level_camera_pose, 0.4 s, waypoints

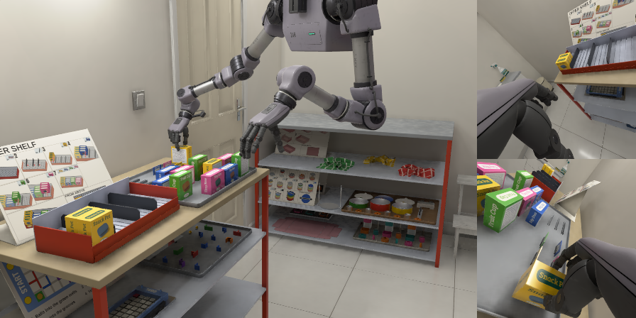R -279 463 2071, 0 100 0, -56 0 -83, 23, tips 14 19 124, 23 72 125, 5 44 71, -11 41 63, -27 38 57. L 64 289 1231, 0 100 0, 91 0 40, 96, tips 15 12 123, 26 -105 124, 5 -106 125, -16 -106 122, -40 -102 103. Base. Camera 558, 0 25 97, 100 1 0
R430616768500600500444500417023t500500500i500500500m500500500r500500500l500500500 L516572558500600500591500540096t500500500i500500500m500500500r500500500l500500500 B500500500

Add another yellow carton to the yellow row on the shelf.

R426603757501600505425504434008t503516497i499484496m500500495r500500496l500500497
